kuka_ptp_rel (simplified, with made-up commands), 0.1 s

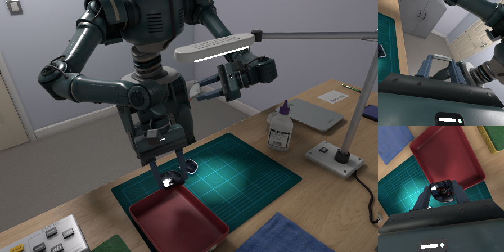R joints 54 52 -50 82 -123 75 45, 587 -380 89, 39 -3 -92, -37 -92 -12, 52. L joints 57 -6 -43 51 -75 101 125, 422 -125 180, -67 -67 -31, -72 51 46, 41. Torso joints 474. Camera 963 -658 535, -63 56 -54, 68 73 -3

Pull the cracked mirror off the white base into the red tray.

R: PTP_REL {A1 1.29, A2 -2.28, A3 -0.96, A4 -4.56, A5 -1.96, A6 0.66, A7 0.66}
R: GRIP(42.4)
L: GRIP(33.3)
